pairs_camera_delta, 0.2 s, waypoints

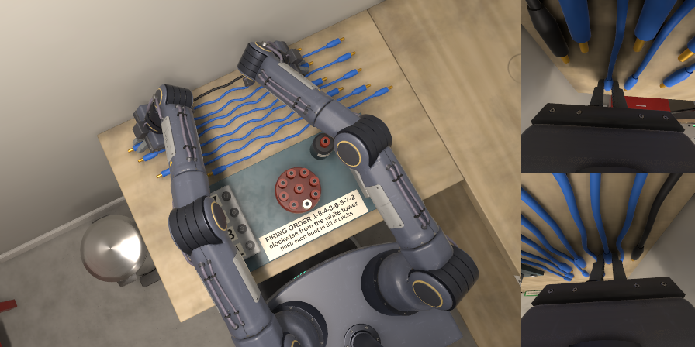R 112 -289 1183, 55 -15 82, -45 -88 15, 14. L -318 -75 1149, -55 40 74, 44 88 -14, 14. Base. Camera 1138, 0 -16 -99

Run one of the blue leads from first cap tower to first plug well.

R: position x=+1 y=-1 z=-14 rotation rx=-1.1 ry=-2.9 rz=+0.5 grip=-14 | L: position x=+1 y=+0 z=-12 rotation rx=+1.4 ry=+2.5 rz=-0.4 grip=-13 | base forward=+0 left=+0 turn_left=+0.0
